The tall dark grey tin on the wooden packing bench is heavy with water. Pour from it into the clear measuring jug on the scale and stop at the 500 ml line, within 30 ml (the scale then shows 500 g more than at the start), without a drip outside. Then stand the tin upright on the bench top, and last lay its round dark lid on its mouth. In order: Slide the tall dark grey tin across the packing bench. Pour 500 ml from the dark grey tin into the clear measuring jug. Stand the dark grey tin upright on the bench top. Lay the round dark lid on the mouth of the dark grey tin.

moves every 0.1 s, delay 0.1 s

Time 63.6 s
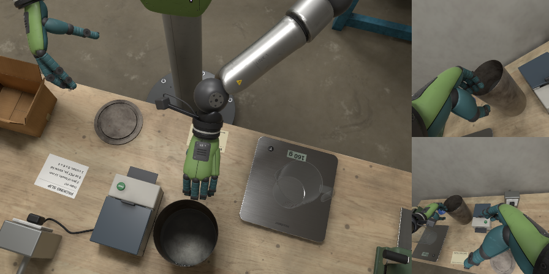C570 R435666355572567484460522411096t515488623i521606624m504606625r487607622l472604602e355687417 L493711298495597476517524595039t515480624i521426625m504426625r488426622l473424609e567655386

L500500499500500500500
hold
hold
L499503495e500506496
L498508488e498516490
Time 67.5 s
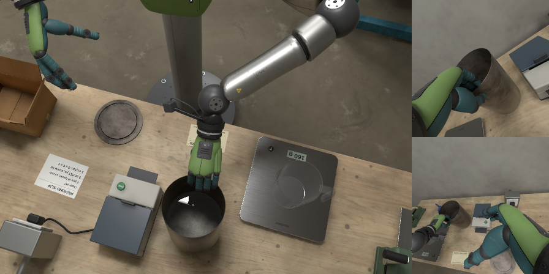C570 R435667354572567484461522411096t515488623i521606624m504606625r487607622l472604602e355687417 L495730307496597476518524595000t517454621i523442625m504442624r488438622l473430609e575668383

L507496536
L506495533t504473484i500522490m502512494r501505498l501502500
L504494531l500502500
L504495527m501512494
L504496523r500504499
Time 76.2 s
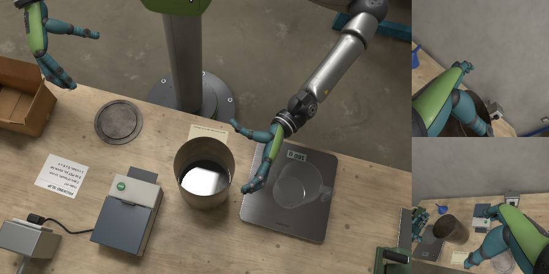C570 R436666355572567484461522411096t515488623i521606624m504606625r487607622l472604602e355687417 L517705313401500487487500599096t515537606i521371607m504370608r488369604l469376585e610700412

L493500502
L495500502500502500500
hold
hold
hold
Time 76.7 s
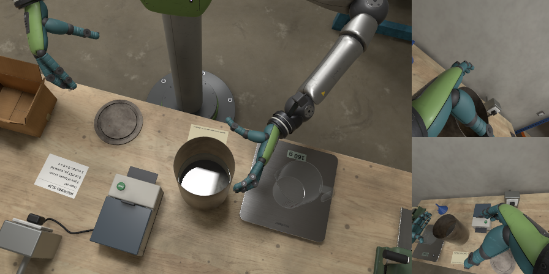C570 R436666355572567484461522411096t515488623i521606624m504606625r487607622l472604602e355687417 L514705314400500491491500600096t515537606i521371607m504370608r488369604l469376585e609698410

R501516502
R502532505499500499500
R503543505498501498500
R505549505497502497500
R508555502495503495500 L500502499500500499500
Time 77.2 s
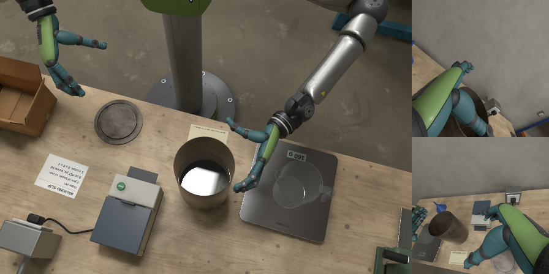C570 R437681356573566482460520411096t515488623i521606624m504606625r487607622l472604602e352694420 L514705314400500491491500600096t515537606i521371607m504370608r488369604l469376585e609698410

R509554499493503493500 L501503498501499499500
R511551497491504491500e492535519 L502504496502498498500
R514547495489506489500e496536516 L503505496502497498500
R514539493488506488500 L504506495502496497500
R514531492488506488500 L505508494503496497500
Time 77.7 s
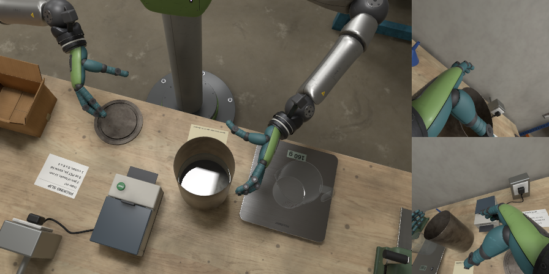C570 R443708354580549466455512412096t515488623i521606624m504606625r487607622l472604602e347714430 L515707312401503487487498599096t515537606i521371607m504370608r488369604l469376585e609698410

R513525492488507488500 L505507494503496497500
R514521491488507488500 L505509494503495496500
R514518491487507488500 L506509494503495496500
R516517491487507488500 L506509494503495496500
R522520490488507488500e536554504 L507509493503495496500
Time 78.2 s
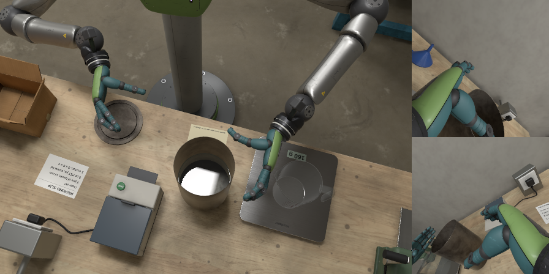C570 R451720348583520448446504416096t515488623i521606624m504606625r487607622l472604602e354738433 L518712308403511479478493597096t515537606i521371607m504370608r488369604l469376585e609698410

R528522489489506489500e545554504 L507510494504495496500
R535524489492504492500e548546500 L506507495503496497500
R539524490496502496500e545534495 L503504498502497498500
R535518490e537521491 L501502499
R528511491e529512490 L500501500500500500500
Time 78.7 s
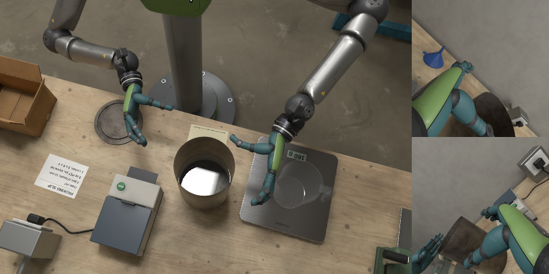C570 R468731342581500441441501419096t515488623i521606624m504606625r487607622l472604602e377763434 L521716306405517473471489595096t515537606i521371607m504370608r488369604l469376585e609698410

R516506495e516505493
hold
hold
hold
hold
hold
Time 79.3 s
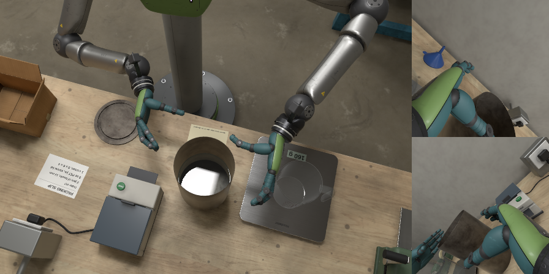C570 R474733340580500441441501420096t515488623i521606624m504606625r487607622l472604602e384766431 L521716306405517473471490595096t515537606i521371607m504370608r488369604l469376585e609698410

Le500506501
Le501510501
Le501511501
Le500511501
Le500513501
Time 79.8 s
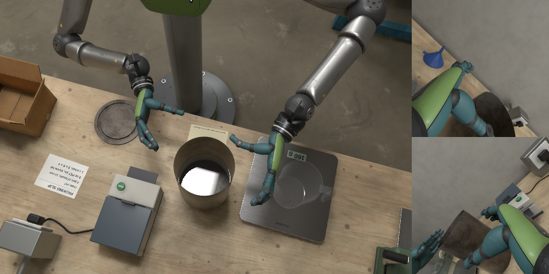C570 R474733341581500441441500419096t515488623i521606624m504606625r487607622l472604602e384766431 L521716306405517473471490595096t515537606i521371607m504370608r488369604l469376585e609701410

Le500514501
Le499515501
Le499516501
Le498517501
Le497518501
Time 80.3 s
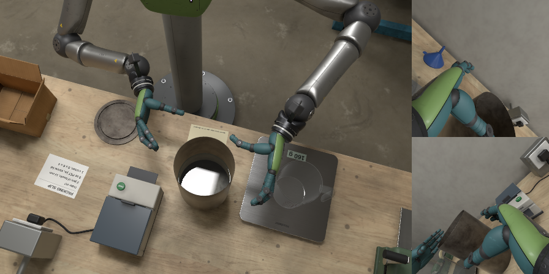C570 R474733341581500441441500419096t515488623i521606624m504606625r487607622l472604602e384766431 L521716306405517473471490595096t515537606i521371607m504370608r488369604l469376585e609709411

Le497520501
L499499500e496521501
Le494523500
Le493525500
Le491527500
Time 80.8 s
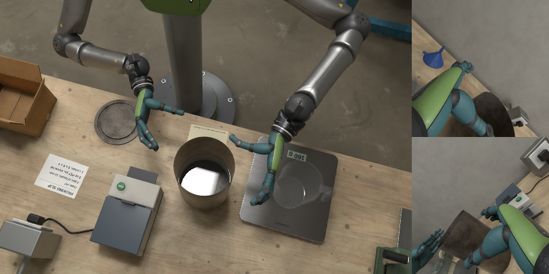C570 R474733341581500441441500419096t515488623i521606624m504606625r487607622l472604602e384766431 L521716306405517473471489595096t515537606i521371607m504370608r488369604l469376585e607720412

Le489530500
Le485532499
L500500499e485529499
Le492515499
hold
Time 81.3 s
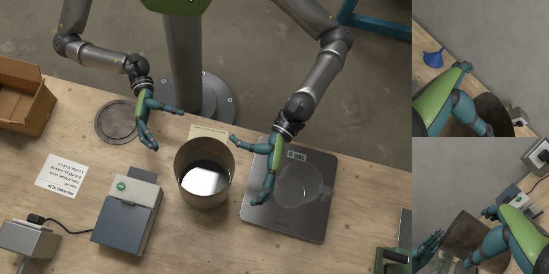C570 R474733340581500441441500419096t515488623i521606624m504606625r487607622l472604602e384766431 L521716306405517473471489595096t515537606i521371607m504370608r488369604l469376585e600736412

hold
R501500498 L499501501
R504504491 L493507504498502502500
R506508484 L487515507496505504500
R506510482 L485520508495508506500
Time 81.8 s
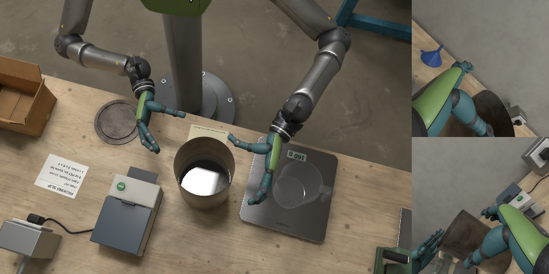C570 R475735337581500441441500419096t515488623i521606624m504606625r487607622l472604602e387767430 L518720307404513476475491596096t515537606i521371607m504370608r488369604l469376585e599739413

R506511483e515506498 L487521506494510507500
R507514482500501500500e520510501 L488526505493510508500
R508517480e520508500 L489531504493508507500
R508520481 L490540505496505504500
R506521483 L493543504
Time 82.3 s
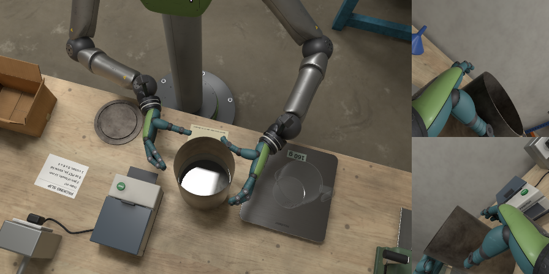C570 R479742327580500440440500420096t515488623i521606624m504606625r487607622l472604602e394770429 L512733310401500490490499599096t515537606i521371607m504370608r488369604l469376585e591752415

R505522487500500500500 L496545503500501500500
R504521492 L498541501
R505520495e510506505 L496533501
R507517497t500502501i500498501m500497500r500497500l500498501e511505503 L493521502
R512512497t500504501m500499500r500495500l500497502e514504500 L488511503
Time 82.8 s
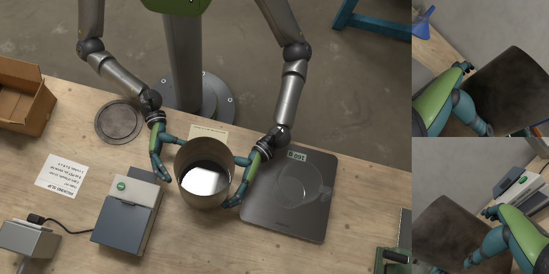C570 R482753322580500440440500420096t515488623i521606624m504606625r487607622l472604602e402773431 L509753312400500491491500600096t515537606i521371607m504370608r488369604l469376585e578766421

R517506496t500517504i500492503m500495501 L483506505
R519502495t500502501i500497501m500497500 L481502505
R519501494t500508502i500495502r500496500l500497502 L480501505t500499500
R524500494t500508502r500499500 L476501507l500499499
R526500495 L473501508m500504502
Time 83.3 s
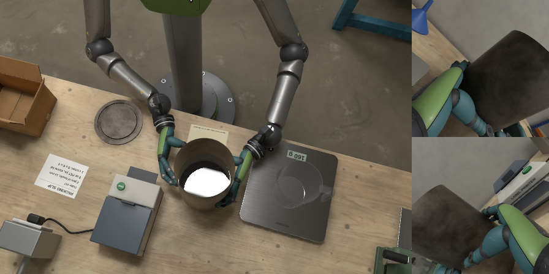C570 R487756320579500438438500421096t515489623i522608623m504609624r488605620l472600605e409774430 L504756313401501489489500599096t515537606i521366603m504366606r487367603l469373581e576768422

R525499497 L474501508i500506506m500506504r500504502l501502503
Rm499490503 Lt500499501i500509508m500508505r500505504
Rr500492503 L477501508500505502500i500511509m500509506r500507505l501504506
Li500513510m500510506
Li501514510m500511507r500508505l502505507
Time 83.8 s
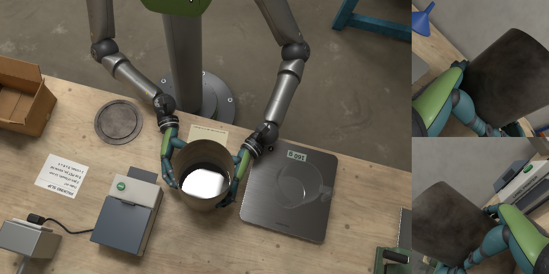C570 R489756319577501436436499423096t515487623i522614621m505615622r488611618l472599605e413775430 L503756313401502485485501599096t515537606i521364602m504364605r487365602l468372579e578767422

R520498500r499492503e503495490 L476500509i501515511m500512507r501508506l502506508
R519491500 L476493509t500499501i501515511m500513507r501509506l502506508
R519483500 L477485510i501516512m501514507l502506508
R520473501 L478474510i501517512m501515507r501510506l502507508
R522464501 L481466511i502517511m501515507r501510506l503507509e512484486
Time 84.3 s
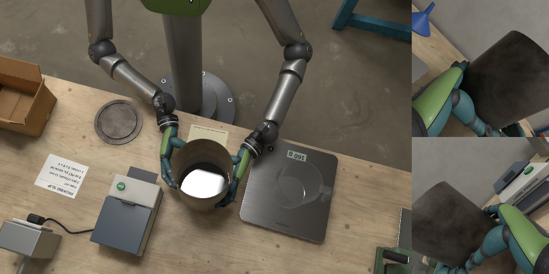C570 R489754319576502436435501424096t511487622i520614620m502615622r486612619l472599605e412774429 L503753313401502485485499599096t514536606i520366604m503366606r487367603l468373581e579766422

R525459502499493498500 L484461512500507501500i502518511r502510506
R527455503500493498500e502481472 L487457513502506501500t503499500i502518511m502516507r502510507l503507508
R531454505503491497500e503477468 L491456517505505501500i502519511m502516507r502510507l503507508
R534456507506489497500e505475468 L495458519507503500500t503499501i502519512m502516507r502510507l504507508e522470494
R537461508508487496500e508475470 L497463521509501499500i502520512m502517507r502511506e511488502
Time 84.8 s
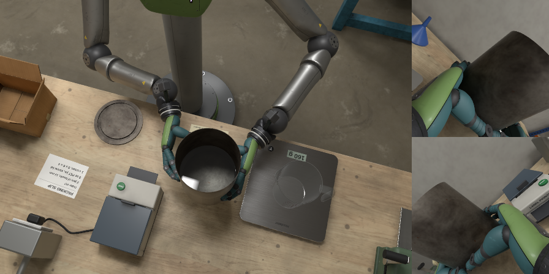C570 R493735321578505437437506423096t510487622i520614620m502615622r486612618l472599605e410767419 L507735315401503484484494598096t515537605i520368605m503367607r487368604l469376584e595749417

R538466509509486496500e508474471 L499468522511498500500t502498502r502511506l503506507
R540473510509485496500 L501474522511497501500i502521512m502518507l503506506
R541477510509484496500 L502477522511497502500i502521512l503505506
R542481511510484496500 L502480522511497502500i502522512m501518507r502511506
R542484512510484496500 L502482521510497503500l503505506
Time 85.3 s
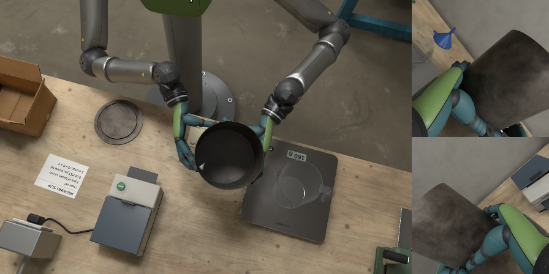C570 R504723325586514451449525418096t510486622i520614620m502616622r486613618l472600605e412756407 L518725321405511470469474591096t516537606i521368605m504368607r488369604l469375584e602742424

R544487514511484497500e513475480 L504485521510497503500t500498502m501519508
R545489515511485497500e510470478 L505487521511497504500i502523513
R546491516511485497500e510468479 L506489522511497504500t499498502
R546493517511485497500e512469481 L506491521511497505500m501520508r501511506
R547494519512486497500e514468482 L507493521511497506500i501524513l503505505
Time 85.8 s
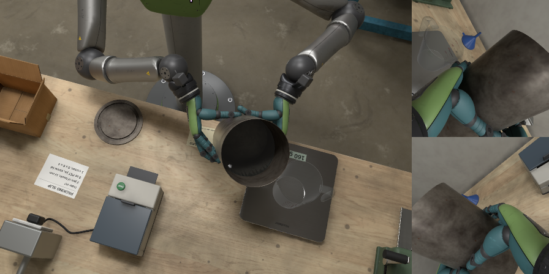C570 R516720331592524470462543418096t509487622i520615620m502616622r486614618l472600604e414743397 L531722329411518459455455577096t516537606i522368606m505368607r488369604l470375584e611732432

R547496520512486497500e515466483 L507494521511497506500
R547498521512487497500e517468486 L507495520511498506500t500498501i501525512m500521507
R546499521512488497500e521472489 L507496519510498506500i501525512l502504505
R544500522511489497500e522476492 L505496518509499506500i500525513r500511506l502504504
R541501522510490497500e522479494 L501497516508500507500t499497502i500525513l502504504
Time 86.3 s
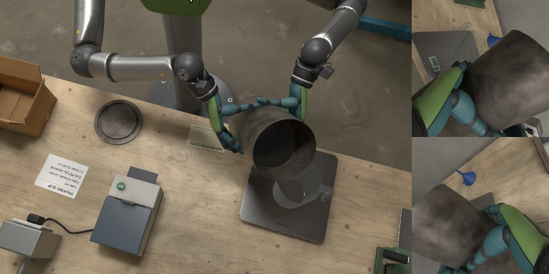C570 R530721337594532488470560426096t508487622i520615620m503616621r486614618l472601604e418725389 L545724338416525452449437558096t516537606i522369606m505368607r488369604l470375584e613731442

R537501520509492497500e520482495 L498497513507501507500t499497502m500521508
R535502520509493497500e519483496 L496497511506502506500i500526513l502504504
R531502519507494496500e517488498 L493497509504503506500m499522507
R528501517506495495500e516493499 L490496508503503506500t498497502i500527513l502503503
R525499515e515498500 L488494505r500511506
